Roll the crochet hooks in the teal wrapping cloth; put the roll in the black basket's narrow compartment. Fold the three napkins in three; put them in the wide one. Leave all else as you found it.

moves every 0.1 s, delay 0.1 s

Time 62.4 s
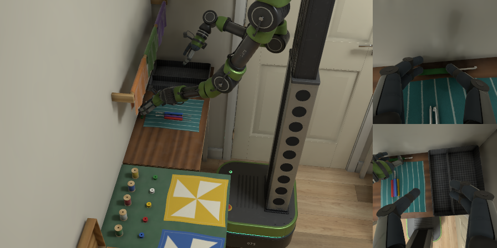C543 R502823727450587507514500599058t500461645i512537647m488537647e610782705 L447869681424564509525516596045t500531645i512469647m488469646e543778624

L501502499
L501502499
L501502499
L501499499
Lt500501501
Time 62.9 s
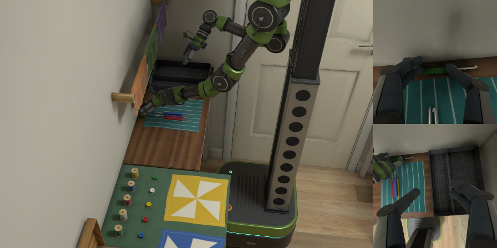C543 R502823727450587507514500599058t500461645i512537647m488537647e610782705 L447870682424564509525515596045t500531645i512469647m488469646e542777624

hold
hold
Lt500501500
hold
hold
L501500500502500500500t500501500
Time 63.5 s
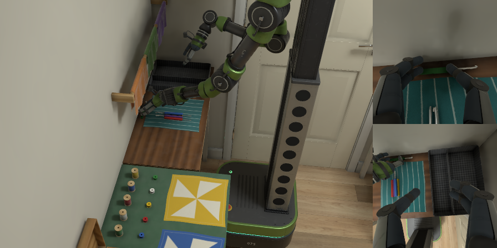C543 R502823727450587507514500599058t500461645i512537647m488537647e610782705 L447869681424564509525515596045t500531646i512469647m488469646e543777624

L500501499504500499500
L500501499505500499500
L500501499
L501501499502500500500
L501501499m500501501
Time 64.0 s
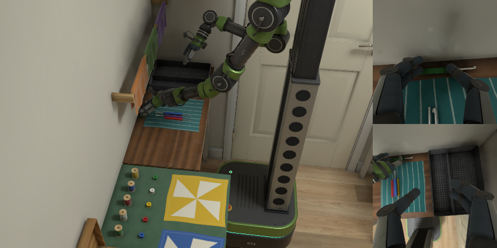C543 R502823727450587507514500599058t500461645i512537647m488537647e610782705 L447870681424564512525511596046t500532646i512469647m488469646e542777624

hold
Lt500499500
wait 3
L501500499499500500500
L501499499498500500500m500502501
hold
